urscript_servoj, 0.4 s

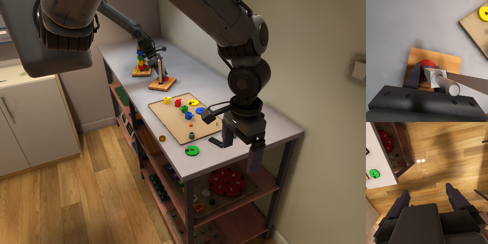R joints -14 124 -18 115 -46 17 120, 346 -524 259, 0 0 -100, 0 -100 0, 94. L joints 78 66 -121 80 -22 15 -114, 515 446 59, 35 -34 -88, -70 -72 0, 34. Torso joints 726. Base. Camera 26 -896 686, 34 75 -57, 90 -43 -3
servoj([-0.2435, 2.1682, -0.3101, 2.0020, -0.8085, 0.3026, 2.1023]) # right
rq_move(0) # right
servoj([1.3685, 1.1473, -2.1191, 1.3881, -0.3773, 0.2649, -1.9914]) # left
rq_move(162) # left
set_torso([0.726])
set_base([0.000, 0.000, 0.0000])

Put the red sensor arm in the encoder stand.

servoj([1.5117, 1.3087, -2.0328, 1.6216, -0.5561, 0.0876, -1.8161]) # left
